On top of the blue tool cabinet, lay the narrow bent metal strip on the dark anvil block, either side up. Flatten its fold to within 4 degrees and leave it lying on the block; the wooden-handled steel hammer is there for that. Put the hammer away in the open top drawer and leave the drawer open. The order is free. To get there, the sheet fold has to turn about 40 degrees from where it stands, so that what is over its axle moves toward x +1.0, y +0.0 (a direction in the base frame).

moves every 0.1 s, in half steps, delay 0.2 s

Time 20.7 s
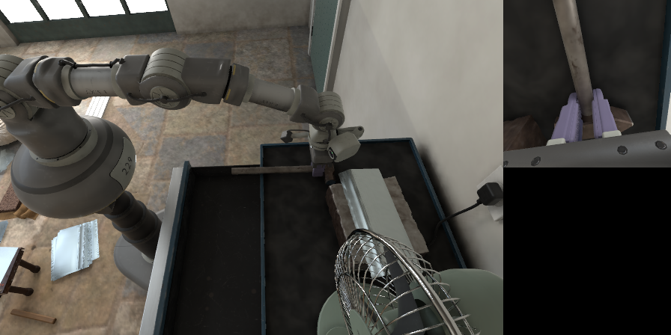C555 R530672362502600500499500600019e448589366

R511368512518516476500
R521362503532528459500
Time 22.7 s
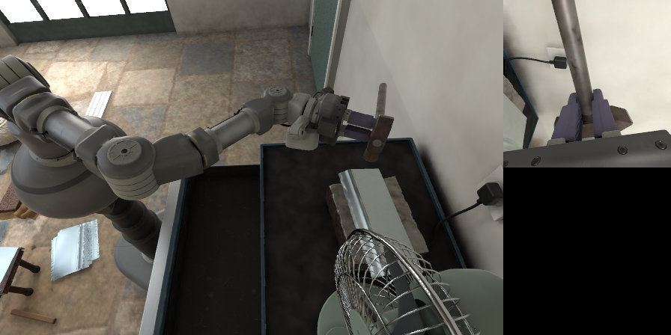C555 R557614342578498437516404523019e438606330

hold
hold
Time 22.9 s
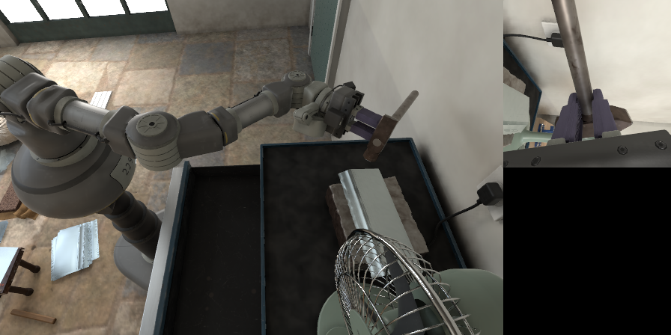C555 R557615341568498427520404520019e443606344

hold
hold
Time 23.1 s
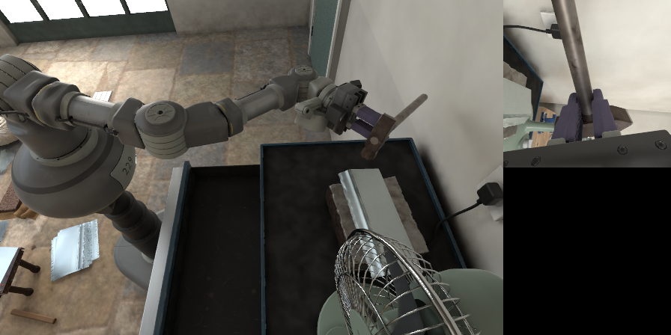C555 R557614341566499425520404520019e444606346

hold
hold
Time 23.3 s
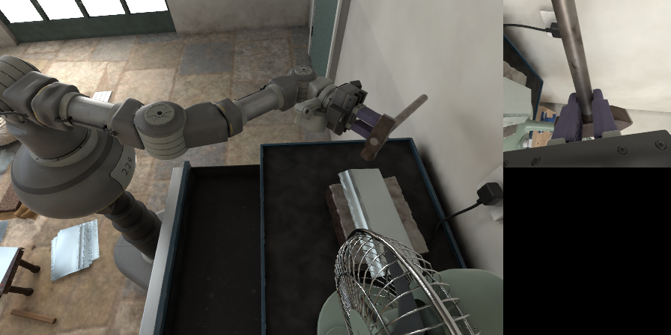C555 R557615341566499425520404520019e444606346

R497494500
hold
R497494500
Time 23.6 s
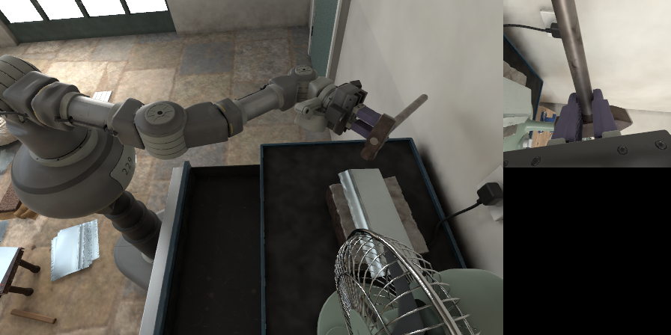C555 R557614341566499425520404520019e444606346

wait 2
R494634500522500474500
R492750501540500453500
R490748505538500459500
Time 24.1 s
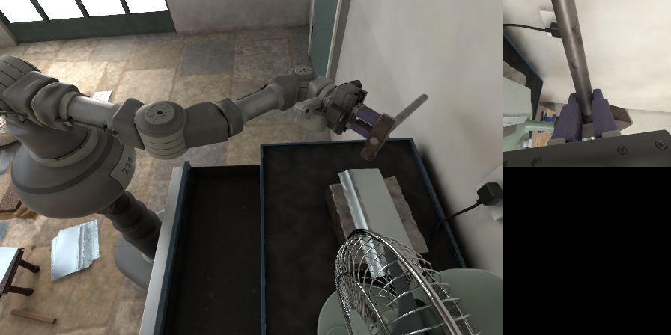C555 R557615341566498425520404519019e444608346

R492636506519500477500
R487552502511500496500
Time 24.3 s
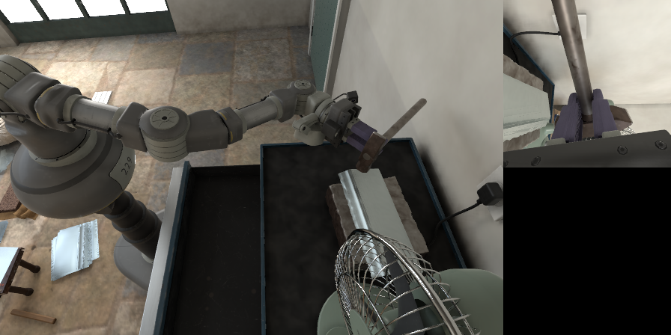C555 R557640341565498424503400505019e443622354

R493526499509500508500e495512488
R501420498492502528500e500456445
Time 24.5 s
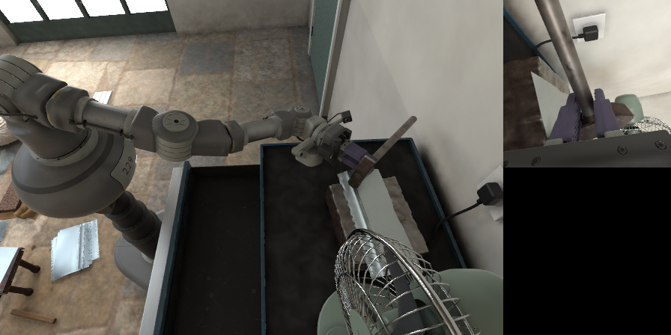C555 R556644342566494425496400504025e443623357

R498292499476504550500e509384418
R495196496459504560500e512328421
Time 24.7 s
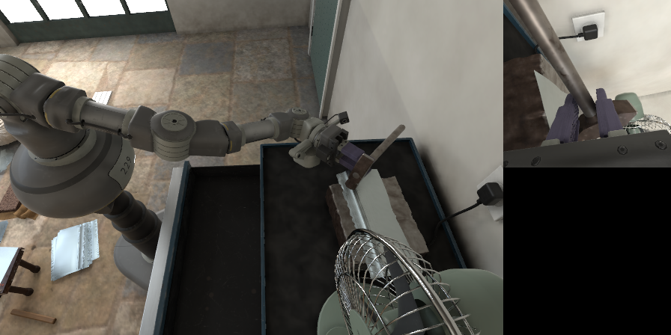C555 R556645342566494425498400507027e442623353

R491182498452502562500
R496266502461500546500
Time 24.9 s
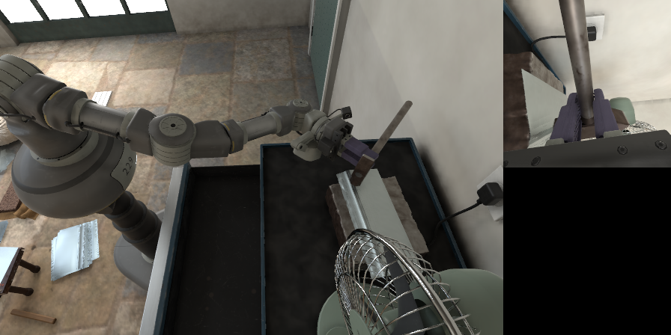C555 R556626342566498425514402515019e444609345

R499368504479500524500
hold
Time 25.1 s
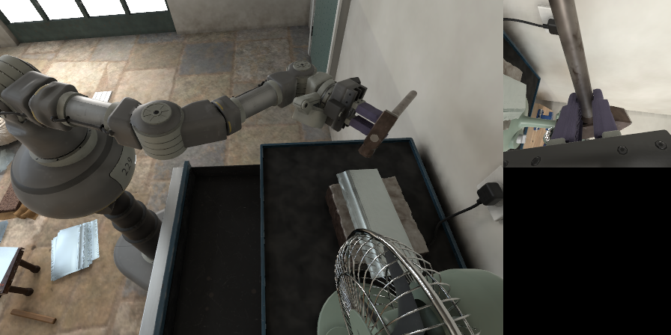C555 R555599341566500425532410528019e444594343

R497486500497500500500
hold
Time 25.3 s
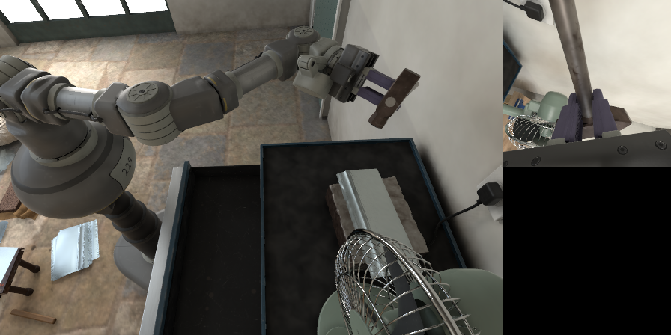C555 R555589342566500425538414533019e444590343

hold
R497632503519500466500
